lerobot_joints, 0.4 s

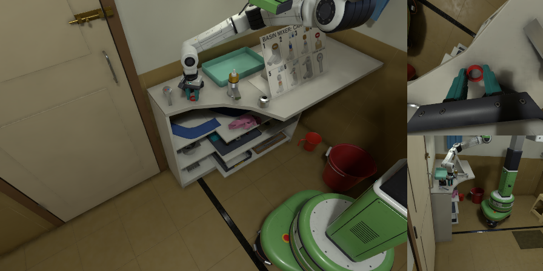R joints 15 69 -108 70 -104 66 -68, 788 223 817, 0 1 -100, 78 63 0, 33. Torso joints 521. Base. Camera 6 673 1587, 54 -35 -77, -58 -81 -4
{"j1.pos": 15.0, "j2.pos": 69.5, "j3.pos": -108.5, "j4.pos": 70.0, "j5.pos": -104.0, "j6.pos": 66.2, "j7.pos": -67.9, "grip.pos": 35, "t1.pos": 520.9, "forward.pos": 0.0, "left.pos": 0.0, "turn_left.pos": 0.0}

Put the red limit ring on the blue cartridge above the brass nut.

{"j1.pos": 18.7, "j2.pos": 77.2, "j3.pos": -106.3, "j4.pos": 80.9, "j5.pos": -100.3, "j6.pos": 71.8, "j7.pos": -66.3, "grip.pos": 30, "t1.pos": 521.0, "forward.pos": 0.0, "left.pos": -0.1, "turn_left.pos": 0.0}
